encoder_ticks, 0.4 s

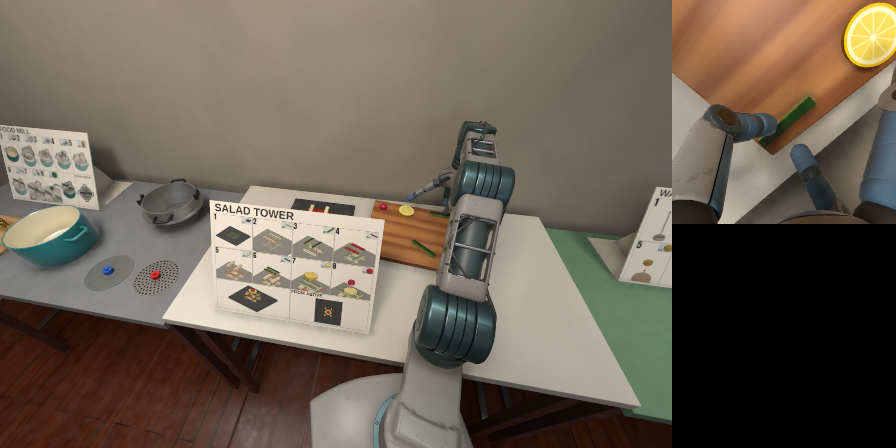R joints 29 -3 48 54 0 78 -6, 658 -307 71, 0 0 -100, 94 -35 0, 26, tips 0 -23 158, 124 0 138, 0 23 157, -124 0 138. Torso joints 595. Base. Camera 21 153 670, 70 -8 -71, -12 -99 0
2381,2014,2592,2662,2053,2937,1976,26,0,-23,158,124,0,138,0,23,157,-124,0,138,595,0,0,2048

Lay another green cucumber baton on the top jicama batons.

2381,2014,2615,2699,2052,2877,1977,26,0,-23,158,124,0,138,0,23,158,-124,0,138,595,0,0,2048
